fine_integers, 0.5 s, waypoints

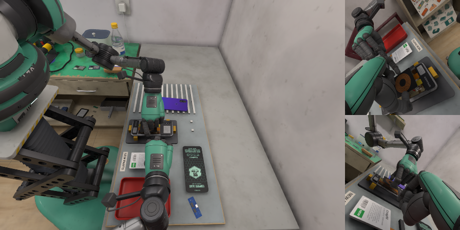R 432 -73 71, -1 64 -77, 1 77 64, 0, tips 21 44 81, 17 47 124, 6 44 74, -10 40 66, -22 38 60. L 408 26 52, 0 1 -100, -2 100 1, 28, tips 16 -18 107, 16 -78 108, 7 -45 63, -11 -43 56, -22 -42 51. Base. Camera 457 -335 538, 6 65 -75, 100 -2 6
43183,-7253,7067,-82,-29469,-10564,0,2083,4423,8056,1725,4744,12437,608,4381,7424,-981,3998,6609,-2230,3838,5953,40823,2587,5187,252,-31391,-114,2835,1649,-1784,10706,1585,-7770,10806,655,-4469,6283,-1052,-4336,5550,-2218,-4224,5067,0,0,0

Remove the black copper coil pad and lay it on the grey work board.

43185,-7250,7067,-82,-29470,-10563,0,2079,4434,8062,1697,4678,12451,624,4367,7382,-1020,3979,6638,-2229,3839,5945,36247,12901,5426,132,-31426,-83,1290,1619,-2336,10538,1698,-6930,10572,655,-4471,6273,-1075,-4369,5537,-2159,-4180,5103,6,10,2
